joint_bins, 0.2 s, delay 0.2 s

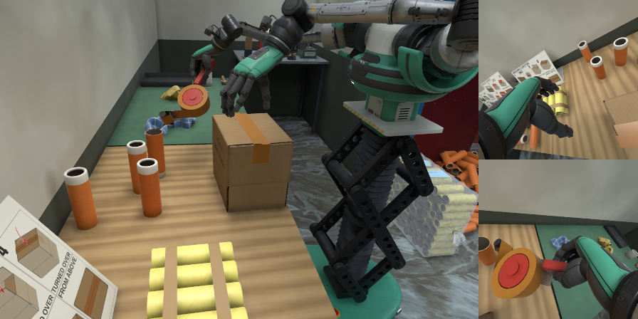R joints 68 52 -59 99 41 -88 84, 578 -278 302, 13 14 -98, 74 -68 0, 16, tips 8 30 124, 22 59 124, 4 63 125, -12 60 121, -32 59 109. L joints 126 57 -117 116 71 -74 78, 497 218 364, 0 0 -100, -96 -29 0, 88, tips 14 5 124, 21 -98 125, 4 -98 125, -12 -99 122, -27 -95 107. Torso joints 363. Base. Camera 641 912 599, -16 -87 -47, -99 17 4

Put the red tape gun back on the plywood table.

118 112 120 105 104 130 173 2 130 128 127 128 128 128 128 128 128 128 127 127 128 127 128 128 128 128 128 128 128 128 234 128 128 128 128 128 128 128 128 128 128 128 128 128 128 128 128 128 128 128
